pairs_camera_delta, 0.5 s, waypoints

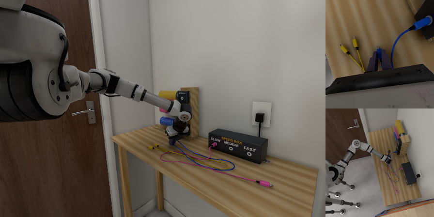R 52 185 804, -22 75 63, 88 -13 47, 12. Base. Camera 345, -4 -99 -16

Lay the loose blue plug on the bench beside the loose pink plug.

position x=+42 y=-46 z=-61 rotation rx=+1.2 ry=+22.2 rz=+4.0 grip=-11
